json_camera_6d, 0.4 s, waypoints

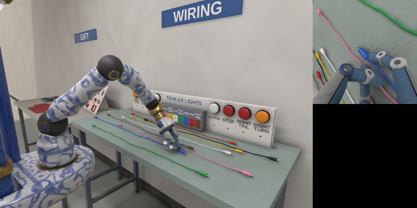R 102 198 902, 50 82 -28, -54 55 64, 24, tips 0 26 111, 15 8 147, -15 8 147. Base. Camera 426, -1 -98 -22
{"arm": {"position": [0.102, 0.198, 0.902], "rotation": [-0.677, 0.171, -0.716, -0.535, 0.553, 0.639], "gripper": 0.024, "thumb": [0.000, 0.026, 0.111], "index": [0.015, 0.008, 0.147], "middle": [-0.015, 0.008, 0.147]}, "base": [0.000, 0.000, 0.000]}

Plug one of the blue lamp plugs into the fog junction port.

{"arm": {"position": [0.105, 0.210, 0.905], "rotation": [-0.676, 0.174, -0.716, -0.535, 0.553, 0.639], "gripper": 0.024, "thumb": [0.000, 0.025, 0.111], "index": [0.015, 0.009, 0.147], "middle": [-0.015, 0.009, 0.147]}, "base": [0.000, 0.000, 0.000]}
